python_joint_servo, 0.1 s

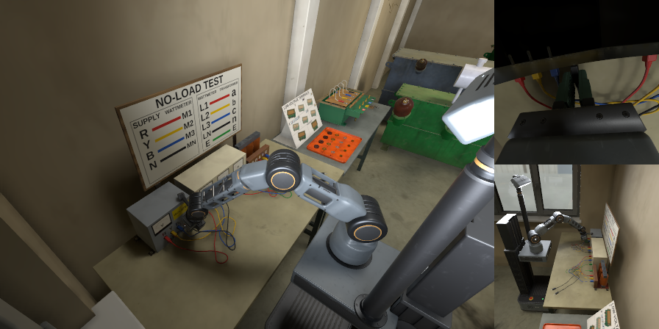R joints -29 53 79 -21 30 46, 610 262 63, 38 0 -92, -1 -100 -1, 11. Torso joints 509. Base. Camera 67 616 872, 47 -63 -62, -79 -61 2
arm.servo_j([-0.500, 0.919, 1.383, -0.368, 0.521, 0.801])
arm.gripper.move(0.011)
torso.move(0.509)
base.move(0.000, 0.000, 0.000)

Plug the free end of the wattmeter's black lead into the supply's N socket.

arm.servo_j([-0.496, 0.934, 1.355, -0.358, 0.533, 0.786])
arm.gripper.move(0.000)
